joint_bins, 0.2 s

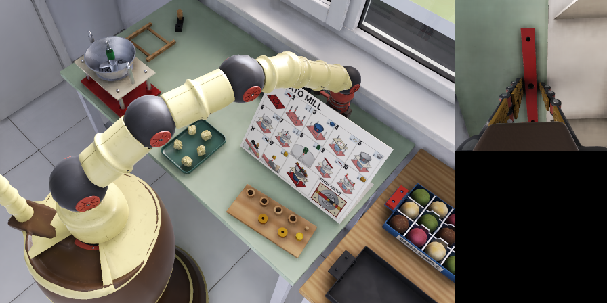R joints 42 60 15 49 0 56 72, 622 -522 27, 0 1 -100, -91 40 1, 41. Torso joints 183. Base. Camera -286 -476 1254, 50 18 -85, 33 -94 0

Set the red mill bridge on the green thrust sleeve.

128 129 128 128 128 128 128 79 128 128 128 128
